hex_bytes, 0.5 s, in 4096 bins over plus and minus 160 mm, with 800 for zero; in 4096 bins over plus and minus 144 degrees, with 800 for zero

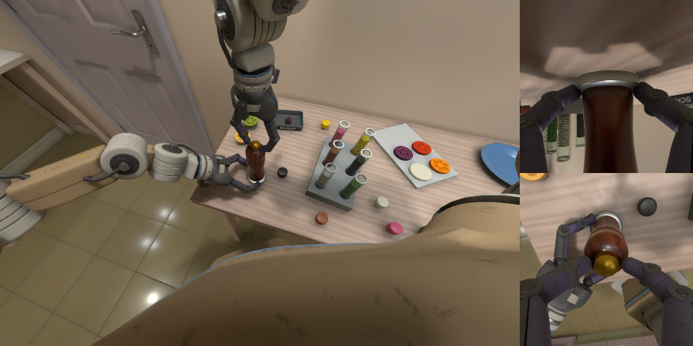R -10 315 269, 0 100 0, 85 0 -52, 29, tips 0 -23 146, 0 23 146. L -20 455 265, 75 62 24, -29 -1 96, 50, tips 0 34 145, 0 -32 146. Base. Head -18 59. Camera 472, 0 86 51, 100 0 0

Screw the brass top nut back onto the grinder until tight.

8087FF8128027FE807DD28008447FC8007BE80B800800800800800800A12800800800800800800800800800800800
